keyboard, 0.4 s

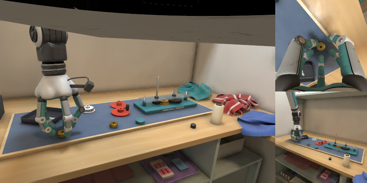R -206 244 456, 8 100 -5, -91 5 -41, 41, tips 0 -25 145, 36 -12 151, 18 25 149, -17 24 147, -28 -10 148. Camera 289, 1 27 96, 100 -5 0

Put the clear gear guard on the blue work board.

> d40 r55 w30 i1 e12 z12 thumb 0 -1 1 index 8 -3 1 middle 2 5 1 ring -5 6 2 little -8 -2 2
